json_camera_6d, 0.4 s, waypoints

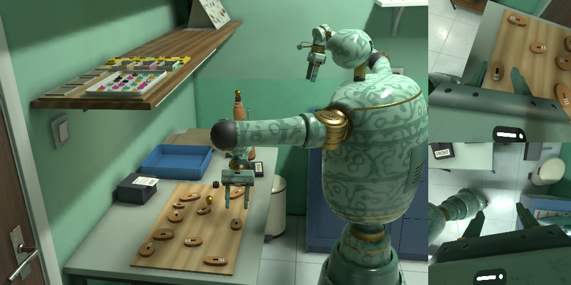R 460 -307 2058, -18 94 28, -8 -29 95, 70. L 77 213 1474, -7 93 -37, -99 -1 17, 52. Base. Camera 843, -5 -92 -38
{"right": {"position": [0.460, -0.307, 2.058], "rotation": [-0.980, -0.155, -0.127, -0.077, -0.293, 0.953], "gripper": 0.070}, "left": {"position": [0.077, 0.213, 1.474], "rotation": [-0.150, -0.376, -0.914, -0.986, -0.009, 0.166], "gripper": 0.052}, "base": [0.000, 0.000, 0.000]}

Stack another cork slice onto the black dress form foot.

{"right": {"position": [0.460, -0.307, 2.059], "rotation": [-0.980, -0.154, -0.127, -0.077, -0.294, 0.953], "gripper": 0.070}, "left": {"position": [0.075, 0.254, 1.476], "rotation": [-0.114, -0.386, -0.915, -0.993, 0.009, 0.120], "gripper": 0.052}, "base": [0.000, 0.000, 0.000]}
